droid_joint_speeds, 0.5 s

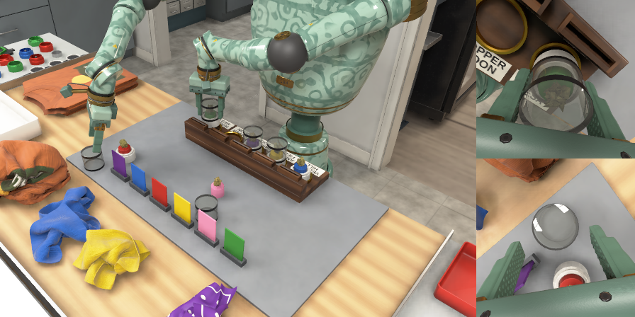R joints 79 34 -103 63 -127 68 -133, 596 -309 945, 26 -13 -96, -46 -89 -1, 72. L joints 73 -21 -107 75 101 -91 153, 275 -174 945, 0 1 -100, 42 -91 -1, 55. Torso joints 454. Base. Camera 1089 627 1646, -61 -51 -61, -66 76 2

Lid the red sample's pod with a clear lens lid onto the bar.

[-0.15, -0.13, 0.03, -0.30, 0.04, -0.16, -0.06, 0.35, -0.06, -0.01, -0.03, -0.05, -0.05, 0.04, -0.03, 0.59, 0.000, 0.000, 0.000, 0.000]
